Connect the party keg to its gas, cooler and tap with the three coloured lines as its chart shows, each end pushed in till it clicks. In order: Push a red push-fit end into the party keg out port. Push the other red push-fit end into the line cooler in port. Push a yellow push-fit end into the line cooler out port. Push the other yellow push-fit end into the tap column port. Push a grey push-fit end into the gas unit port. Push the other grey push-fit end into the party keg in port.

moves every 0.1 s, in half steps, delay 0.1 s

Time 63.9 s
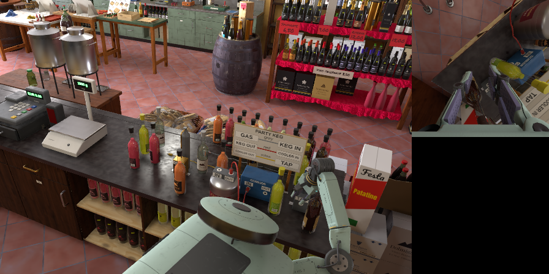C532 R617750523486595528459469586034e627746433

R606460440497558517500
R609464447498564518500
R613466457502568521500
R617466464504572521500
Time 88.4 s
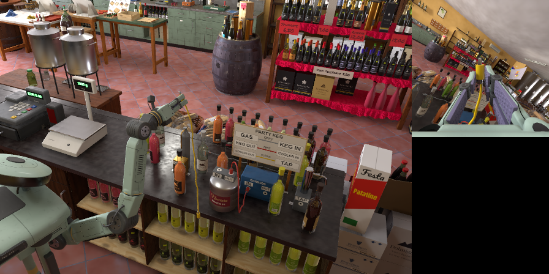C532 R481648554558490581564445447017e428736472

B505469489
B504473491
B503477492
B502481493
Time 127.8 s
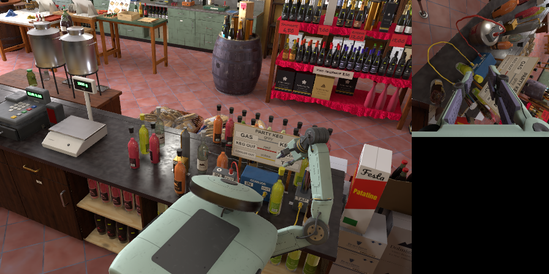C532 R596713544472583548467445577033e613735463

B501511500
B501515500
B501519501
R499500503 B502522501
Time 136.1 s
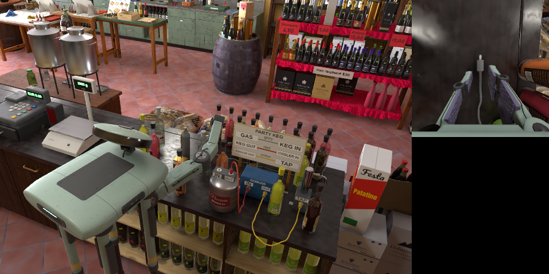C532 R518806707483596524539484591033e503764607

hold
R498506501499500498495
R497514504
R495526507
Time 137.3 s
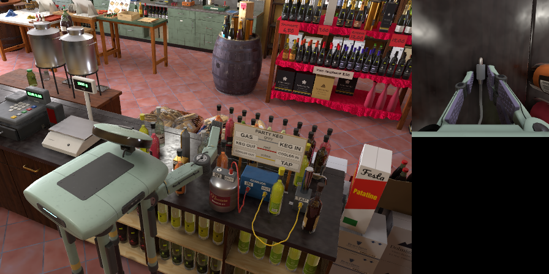C532 R516817709484596524539484591028e504770608

R500500500500500500472
hold
hold
hold
hold
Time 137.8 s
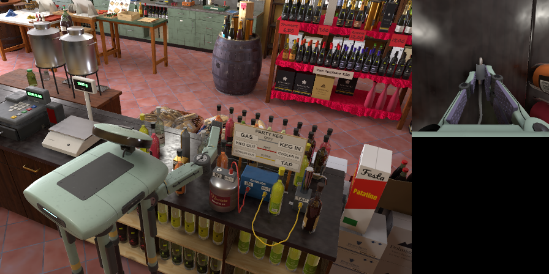C532 R516817709484596524539484591018e504769608

hold
hold
hold
R504486498
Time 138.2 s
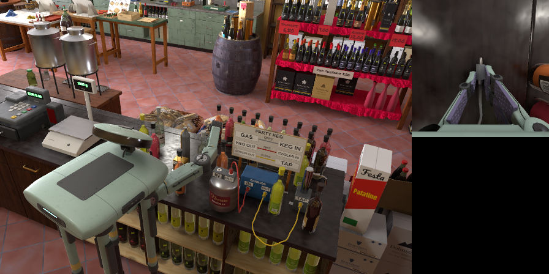C532 R516818709484596524539484591017e504770608

R506468495498502501500
R512438489498506501500
R515416485498510501500
R516396483500514500500
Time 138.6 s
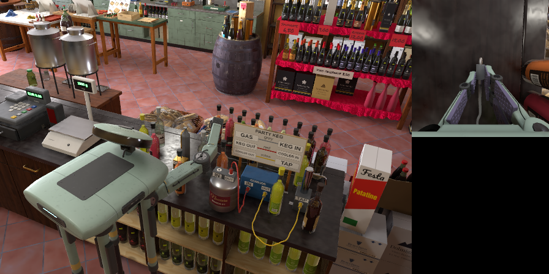C532 R518809708484596524542484590017e503766608

R514390484503516501500
R510384486507518501500
R507388487509520500500
R501386493512520501500e491442478
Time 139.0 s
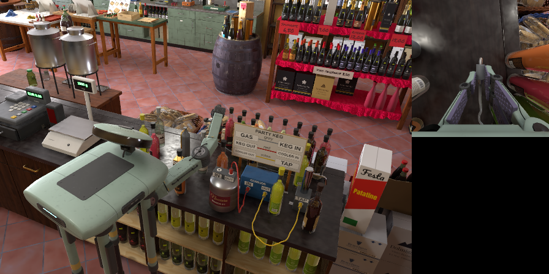C532 R520785705487595529552482583017e502755605

R495384496515522503500e492444475
R491384500521522505500e496450471
R488386502524522508500e499460469
R480388506526522511500e503474471
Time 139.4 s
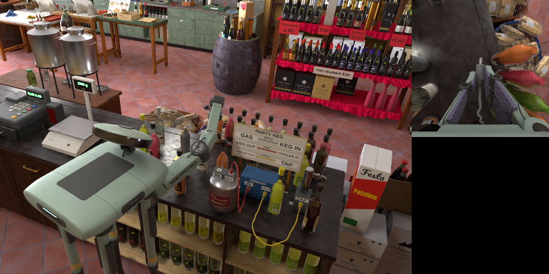C532 R519761704490590543565474571017e501743600

R476386510530524514500e506486477
R469386514533522516500e509496475
R465390516537522519500e514496470
R459390517541520522500e518506475
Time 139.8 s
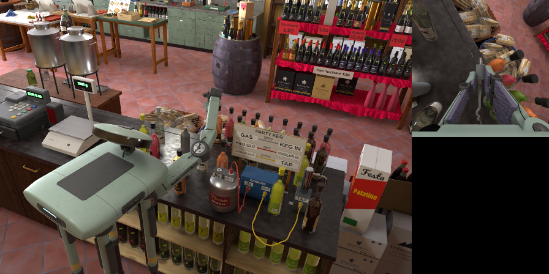C532 R513737706490577563579467552017e501739595

R456394516542516523500e518510477
R450394517543512527500
R446394517545510531500
R440396515544508533500
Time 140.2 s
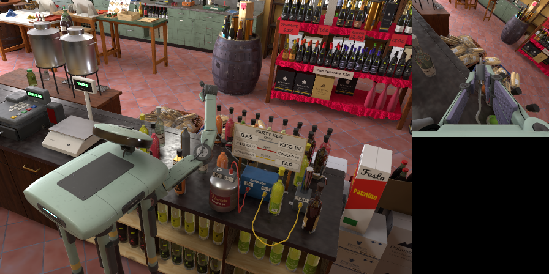C532 R504714709487553584590470533017e504740590

R438398512543504534500
R436400506541500535500
R433400501540498533500
R435406496536494531500
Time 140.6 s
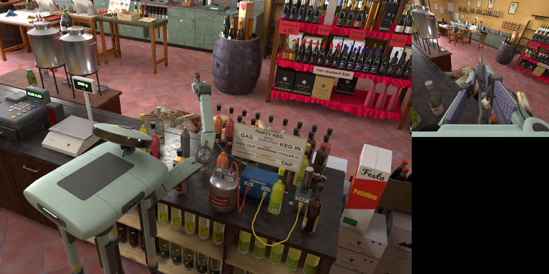C532 R491693711480523595596485524017e506741587

R441412490531492529500
R450424486525492526500
R457432482520492521500
R463442481515490517500
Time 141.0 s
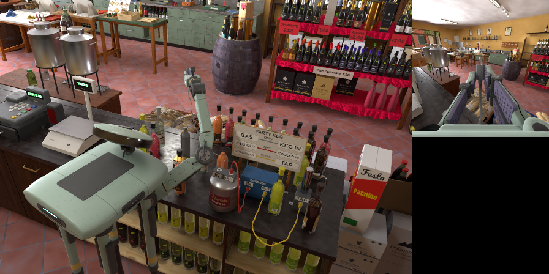C532 R479675709473498596596499527017e506741588

R470450482510490515500
R476458481506492512500
R479462482507494510500
R482468482505494506500
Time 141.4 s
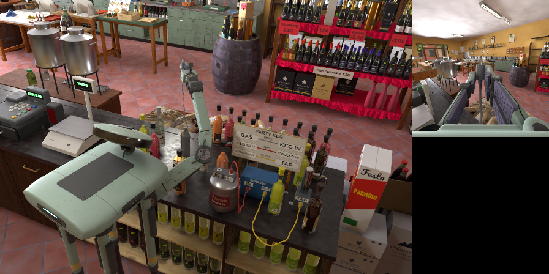C532 R473665705468489594594507533017e505740589

R483472484504494507500
R488474486
R489478488502496504500
R491482487502496504500e497500506
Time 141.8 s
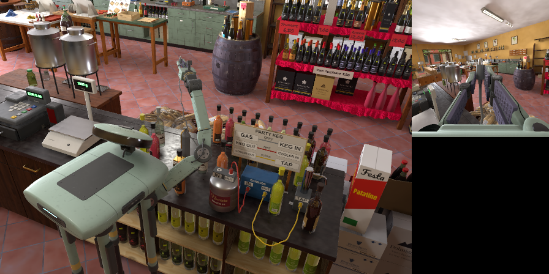C532 R470659701466485593593509536017e504739589

R492484489500496504500
R494484488500496504500
R492482489
R492482489502498504500
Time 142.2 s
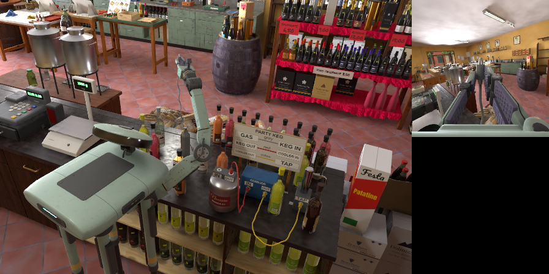C532 R468656699463484592591512539017e503738590

R492482489502496504500
R493482486499496503500
R494484488499496503500
R493484486
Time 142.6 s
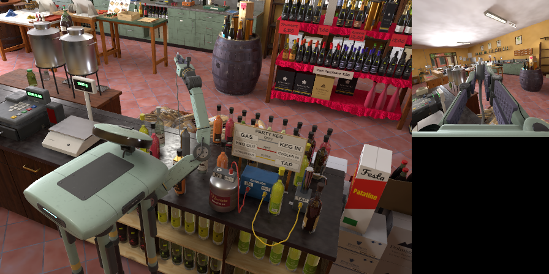C532 R467652696462483591590514541017e503737590

R494484488499496503500
R495484487499496503500
R494486489499496503500
R495490491
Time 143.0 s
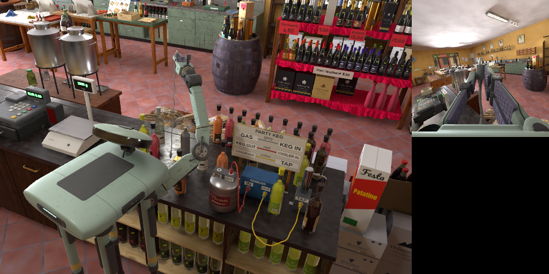C532 R465649693459483590589516543017e502735589

R497492495
hold
hold
hold
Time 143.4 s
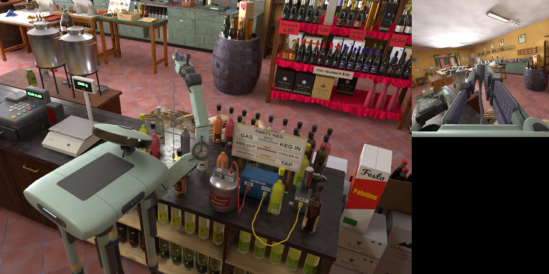C532 R465647692459483590588516544017e501734589

hold
hold
hold
hold
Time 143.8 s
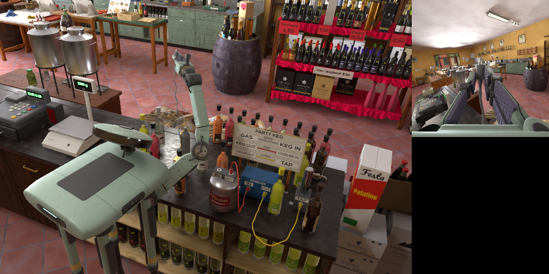C532 R465647693459483590588516544017e501734589

hold
hold
hold
hold
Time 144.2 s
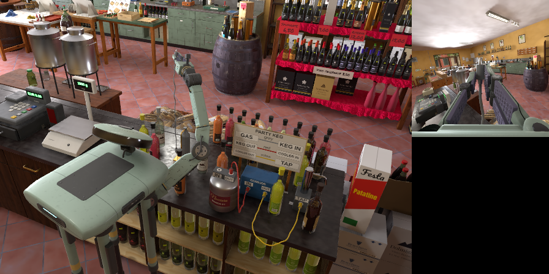C532 R465647693459483590588516544017e501734589

hold
hold
hold
hold
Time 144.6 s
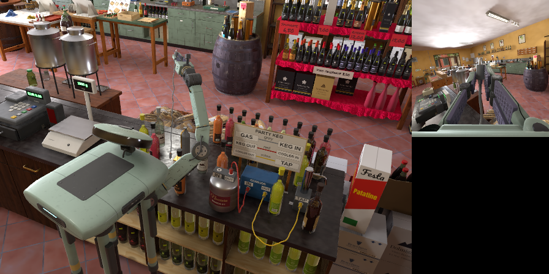C532 R465647693459483590588516544017e501734589

hold
B498499500
B490498500
B480497500
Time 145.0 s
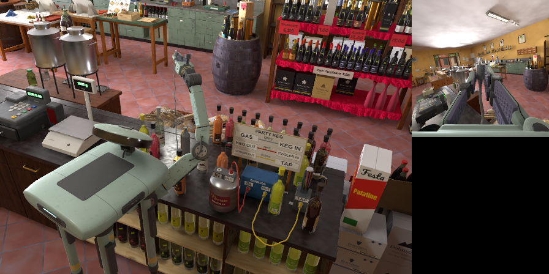C532 R465648692459483590588516544017e501734589

B469496500
B458494500
B450493500
B442492500
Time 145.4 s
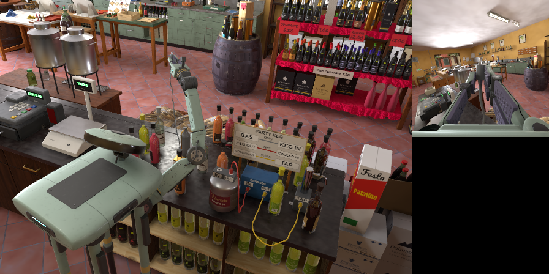C532 R458648680459483590588516544017e496734579

B437491500
B434491500
B433491499
B431490499
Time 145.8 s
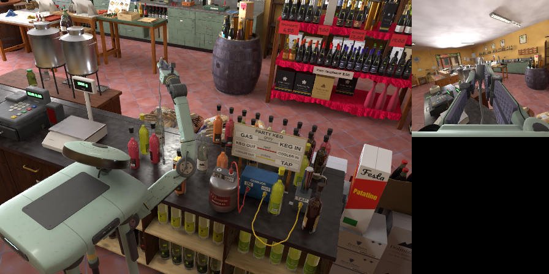C532 R446648655459483590589516544017e484734555

B434490500
B436491500
B442492500
B447493500
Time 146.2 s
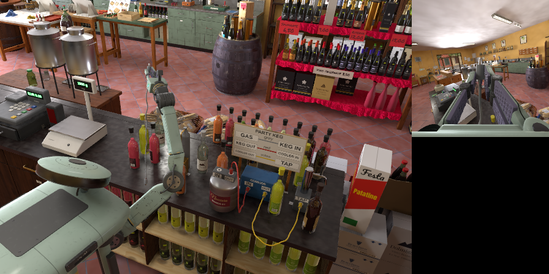C532 R434647630459483590589516543017e472734529

B456494500
B465495500
B476496500
B487498500
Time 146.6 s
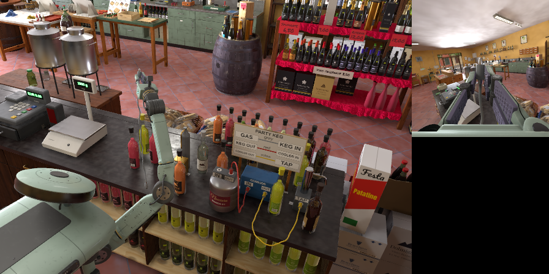C532 R426647613459482590589516543017e463734511

B497501501
B505506505
B512513511
R497502504 B517521517
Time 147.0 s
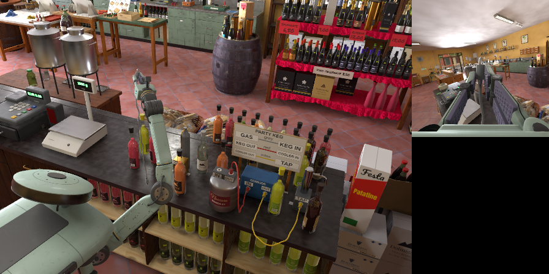C532 R423647614458483589588516544017e461734510

B522528523
B526533527
B530538531
B532541533
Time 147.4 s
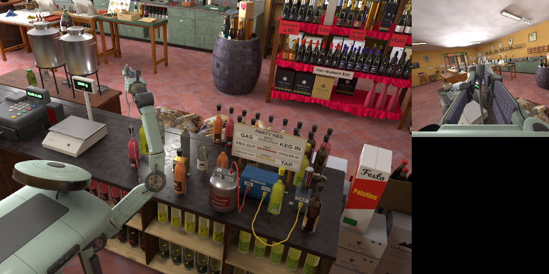C532 R405647633452482586585516550017e451734530

B533542535
B533542535
B531540533
B530538531
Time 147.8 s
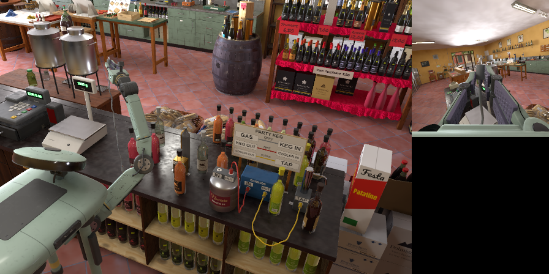C532 R377648658444483581579516559017e434734559

B526533528
B522527523
B517521518
B511513511
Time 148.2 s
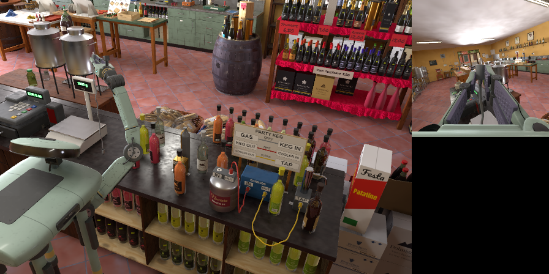C532 R354648675438483576575516565017e417734582

B504506505
hold
hold
hold
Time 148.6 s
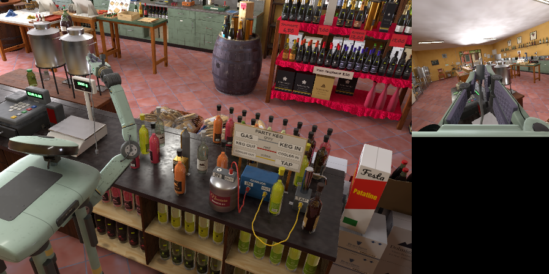C532 R350647677437482575574516566017e412734587

hold
hold
hold
hold
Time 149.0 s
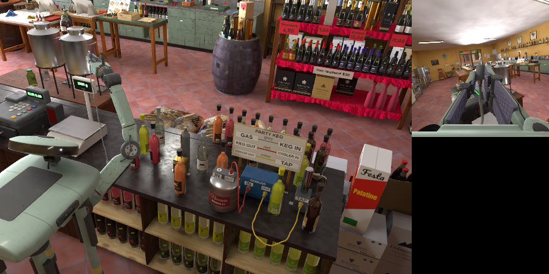C532 R350647677437483575574516566017e412734587

hold
hold
hold
hold
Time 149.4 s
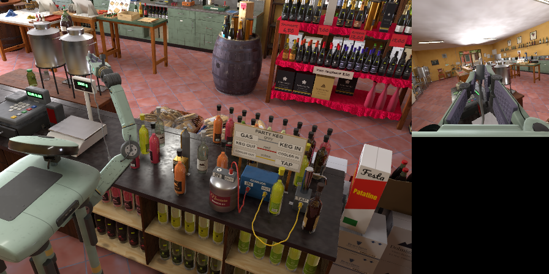C532 R350647677437483575574516566017e412734587

hold
hold
hold
hold
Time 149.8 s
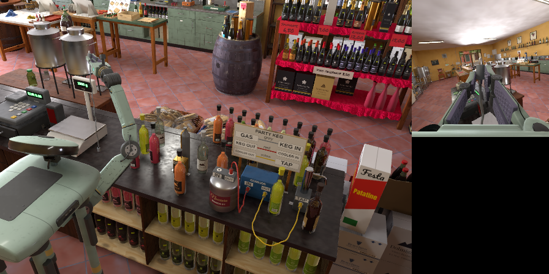C532 R350647677437483575574516566017e412734587

hold
hold
hold
hold
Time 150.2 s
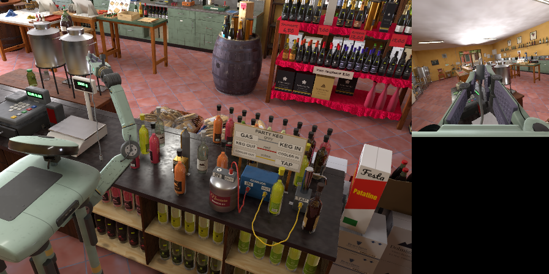C532 R350647677437483575574516566017e412734587

hold
hold
hold
hold
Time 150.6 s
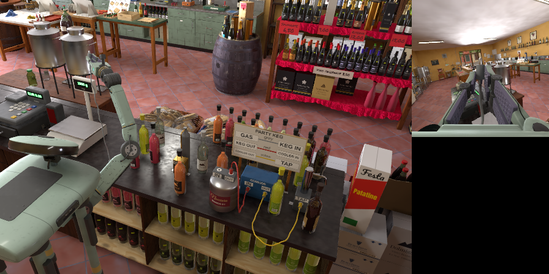C532 R350647677437483575574516566017e412734587

hold
hold
hold
hold
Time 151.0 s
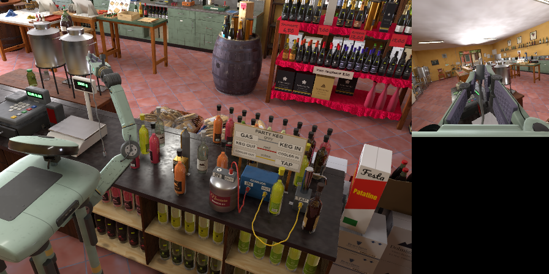C532 R350647677437483575574516566017e412734587

hold
hold
hold
hold
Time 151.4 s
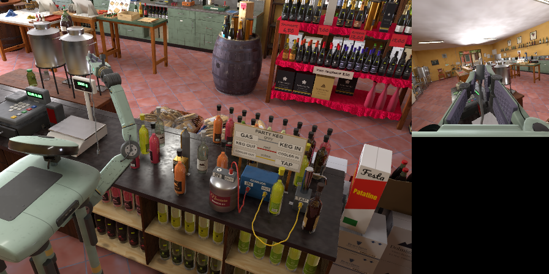C532 R350647677437483575574516566017e412734587

hold
hold
hold
hold
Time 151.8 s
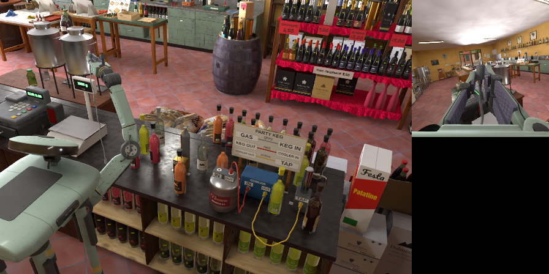C532 R350647677437483575574516566017e412734587

hold
hold
hold
hold
